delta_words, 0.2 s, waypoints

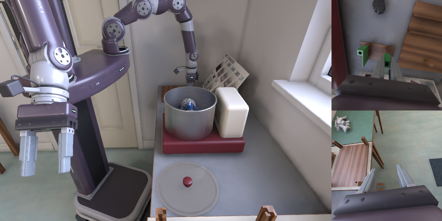R -234 278 244, 7 71 -70, -99 0 -10, 56. L 135 519 1047, -2 100 0, 1 0 100, 17. Base. Camera 628, -1 53 85, 100 2 0

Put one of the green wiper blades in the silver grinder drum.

R right 0 L left 1 up 50 near 1 tipaway 0 close 17 B500500500
